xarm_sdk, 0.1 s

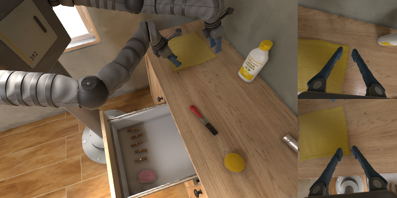R 587 228 306, 44 28 -85, 54 -84 0, 34. L 779 354 305, 31 19 -93, 53 -85 0, 32. Camera 643 -361 902, -20 49 -85, 97 22 -10
right.set_servo_cartesian([586.8, 227.7, 305.7, -179.9, -31.3, 32.4])
right.set_gripper_position(231)
left.set_servo_cartesian([779.2, 354.2, 305.2, -179.9, -21.2, 32.2])
left.set_gripper_position(220)

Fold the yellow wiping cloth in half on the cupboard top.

right.set_servo_cartesian([587.2, 230.7, 288.9, -179.9, -31.6, 32.4])
left.set_servo_cartesian([783.1, 354.5, 288.2, -180.3, -21.8, 32.4])
left.set_gripper_position(213)
